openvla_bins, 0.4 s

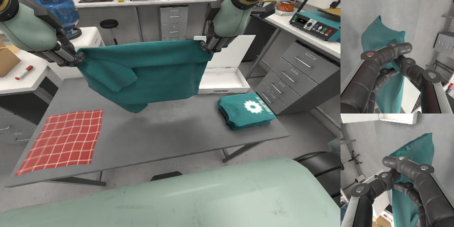R 125 -223 362, -10 1 100, 15 99 0, 0, tips 0 -4 142, 23 -11 140, 0 11 148, -23 -2 143. L -274 -165 317, -10 1 100, -14 -99 -1, 0, tips 0 4 144, 23 12 140, 0 -14 148, -23 0 144. Base. Head -10 55. Camera 1317, 0 -57 -82

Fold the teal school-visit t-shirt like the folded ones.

127 135 149 128 128 128 0 128 128 128 128 128 128 128 128 128 128 128 128 127 135 150 128 128 128 0 128 128 128 128 128 128 128 128 128 128 128 128 128 128 128 128 128
